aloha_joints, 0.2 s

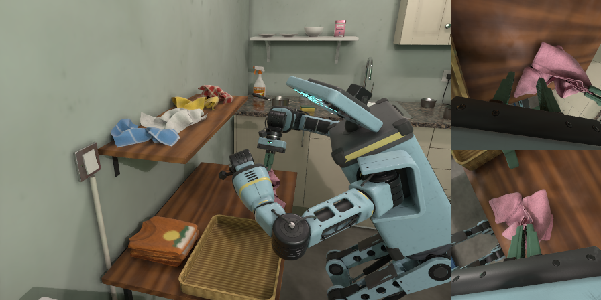R joints 123 33 -73 116 93 -80 9, 458 -32 936, 10 41 -91, 97 -26 -1, 5. L joints 105 43 -60 106 101 -87 52, 497 127 891, -8 -50 -86, -12 -86 50, 40. Torso joints 305. Base. Camera 321 1162 1491, 24 -90 -37, -97 -26 -1
[1.834, 0.749, -1.042, 1.846, 1.754, -1.514, 0.914, 0.36, 2.140, 0.572, -1.277, 2.025, 1.626, -1.402, 0.153, 0.05, 0.305, 0.000, 0.000, 0.000]

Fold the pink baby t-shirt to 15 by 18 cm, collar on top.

[1.769, 0.708, -1.038, 1.834, 1.737, -1.430, 0.889, 0.36, 2.140, 0.572, -1.277, 2.024, 1.627, -1.402, 0.151, 0.02, 0.305, 0.000, 0.000, 0.000]
